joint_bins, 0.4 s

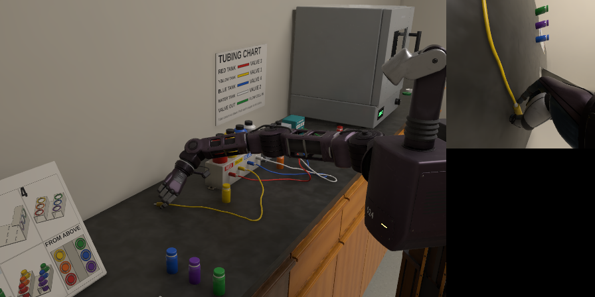R joints 73 60 -84 42 141 -57 -129, 588 -456 11, 59 -14 -80, 23 97 0, 13, tips 12 21 104, 12 57 105, 5 37 62, -9 34 56, -18 33 50. Torso joints 711. Base. Camera 632 773 653, -18 -92 -35, -98 19 1

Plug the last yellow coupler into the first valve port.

128 128 128 128 128 128 128 20 128 132 128 129 124 127 128 128 128 128 128 128 128 128 128 128 128 128 128
